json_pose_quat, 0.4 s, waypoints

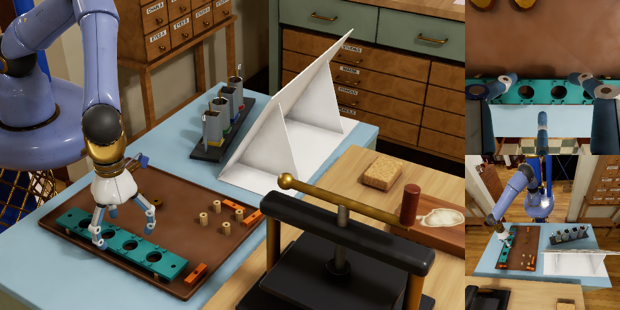R 528 -167 850, 0 0 -100, 87 -50 0, 92, tips 0 -54 147, 47 28 146, -47 27 146. Base. Camera 1264 -802 1660, -48 68 -56, 83 56 -3
{"arm": {"position": [0.528, -0.167, 0.850], "rotation": [0.001, -0.866, -0.500, 0.000], "gripper": 0.092, "thumb": [0.000, -0.054, 0.147], "index": [0.047, 0.028, 0.146], "middle": [-0.047, 0.027, 0.146]}, "base": [0.000, 0.000, 0.000]}

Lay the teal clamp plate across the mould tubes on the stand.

{"arm": {"position": [0.528, -0.166, 0.829], "gripper": 0.093, "thumb": [0.000, -0.055, 0.147]}}
